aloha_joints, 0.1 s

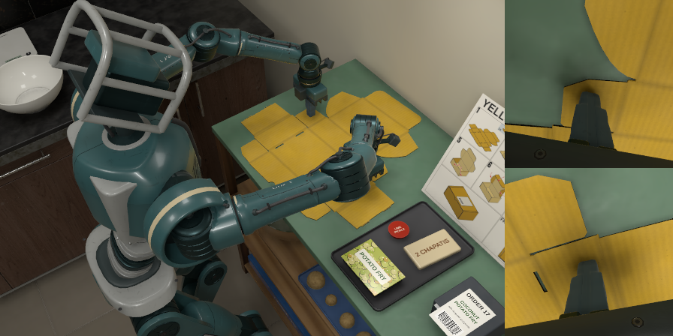R joints 95 16 -122 68 108 -64 46, 553 -119 15, -1 0 -100, 0 -100 0, 0. L joints 90 18 -118 50 109 -69 28, 606 191 15, 0 0 -100, 0 -100 0, 0. Torso joints 379. Base. Camera -128 -897 1243, 29 61 -74, 85 -52 -10
[1.568, 0.320, -2.053, 0.875, 1.898, -1.204, 0.491, 0.00, 1.658, 0.286, -2.135, 1.185, 1.880, -1.118, 0.804, 0.00, 0.379, 0.000, 0.000, 0.000]

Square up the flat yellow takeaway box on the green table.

[1.588, 0.332, -2.049, 0.898, 1.896, -1.213, 0.501, 0.01, 1.689, 0.283, -2.162, 1.185, 1.923, -1.121, 0.785, 0.00, 0.377, 0.000, 0.000, 0.000]
